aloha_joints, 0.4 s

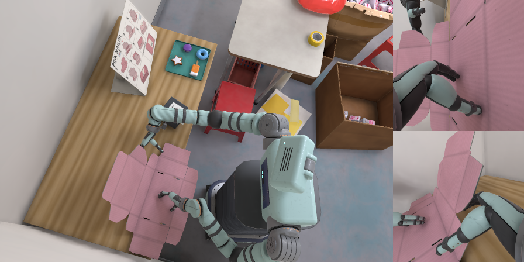R joints 47 26 -2 57 117 -96 20, 573 -159 909, -40 74 -55, 87 48 2, 81, tips 13 -10 103, 17 91 103, 3 90 105. L joints 23 14 -38 106 12 -71 10, 495 50 819, 52 28 -80, -62 78 -13, 70, tips 20 2 105, 16 -80 106, 3 -82 106. Torso joints 253. Base. Camera 473 256 2380, -7 -35 -93, -100 -3 8
[0.405, 0.250, -0.655, 1.848, 0.210, -1.248, 0.182, 0.87, 0.020, 0.002, 0.105, 0.016, -0.080, 0.106, 0.003, -0.082, 0.106, 0.813, 0.446, -0.032, 0.989, 2.040, -1.677, 0.341, 1.00, 0.013, -0.010, 0.103, 0.017, 0.091, 0.103, 0.003, 0.090, 0.105, 0.253, 0.000, 0.000, 0.000]

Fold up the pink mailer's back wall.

[0.528, 0.225, -0.624, 1.752, 0.504, -1.515, 0.220, 0.83, 0.021, -0.001, 0.105, 0.021, -0.079, 0.106, 0.004, -0.081, 0.106, 0.682, 0.473, -0.074, 1.294, 1.958, -1.664, 0.459, 1.00, 0.013, -0.011, 0.103, 0.020, 0.089, 0.104, 0.003, 0.090, 0.105, 0.253, 0.000, 0.000, 0.000]
